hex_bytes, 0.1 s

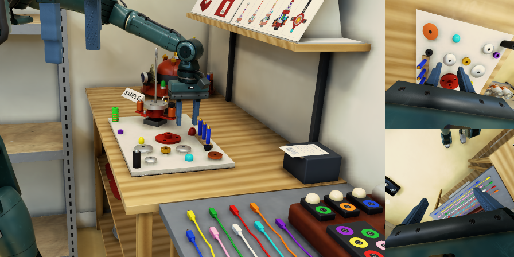R -159 97 615, 0 100 0, 20 0 98, 110. L 0 399 1243, -1 100 0, -96 -1 -29, 38. Base. Camera 1273, 1 32 95, 100 -4 0

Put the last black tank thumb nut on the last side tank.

80080080080080080000086F78780B80180D823A7F800800800
